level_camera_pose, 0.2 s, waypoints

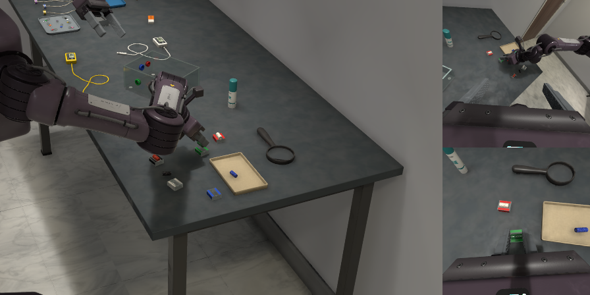R -8 1127 1778, 49 79 36, 60 0 -80, 23. L -270 863 1904, 62 60 -51, -34 -39 -86, 110. Camera 1172, 2 54 84, 100 -4 0
R498782694549579536560500420023 L433716726562560449466461414110

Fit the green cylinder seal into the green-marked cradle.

R499785695549579537560500420018
